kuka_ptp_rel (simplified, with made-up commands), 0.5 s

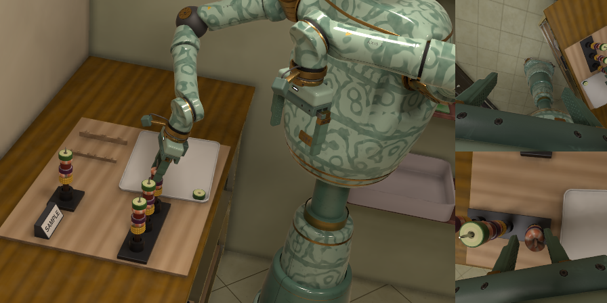R joints 53 51 -95 104 58 -78 -61, 399 -280 157, 29 -14 -95, -44 -90 0, 43. L joints 127 43 -112 104 151 -107 90, 409 211 560, 0 0 -100, 0 -100 0, 110. Torso joints 602. Base. Camera 1271 1033 1254, -54 -64 -54, -80 58 12

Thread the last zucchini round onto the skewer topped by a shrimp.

R: PTP_REL {A1 0.72, A2 1.11, A3 0.22, A4 2.63, A5 1.10, A6 -1.97, A7 1.10}
R: GRIP(47.5)
L: PTP_REL {A1 0.02, A2 0.05, A3 0.00, A4 0.08, A5 -0.02, A6 0.02, A7 0.02}
